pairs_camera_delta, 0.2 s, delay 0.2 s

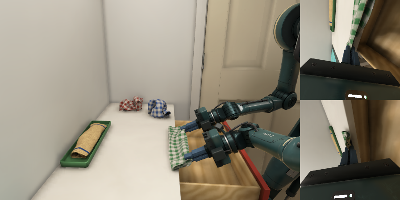R 147 128 876, -89 40 22, 45 86 25, 3. L 129 193 670, -89 40 21, 45 86 25, 4. Base. Camera 1208, 0 -95 -32

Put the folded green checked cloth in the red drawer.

R: position x=+36 y=-9 z=+7 rotation rx=-0.4 ry=+0.4 rz=-1.0 grip=-3 | L: position x=+36 y=-8 z=+7 rotation rx=-0.2 ry=+0.3 rz=-0.9 grip=-3 | base forward=+0 left=+0 turn_left=+0.0
